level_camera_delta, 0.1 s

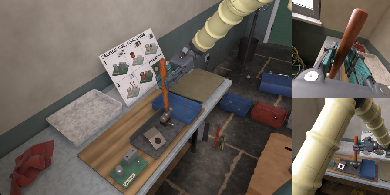R 35 460 672, -68 25 -69, -71 0 71, 29. Camera 718, -5 62 78, 100 8 0

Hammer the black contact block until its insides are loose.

R502596499501496500504
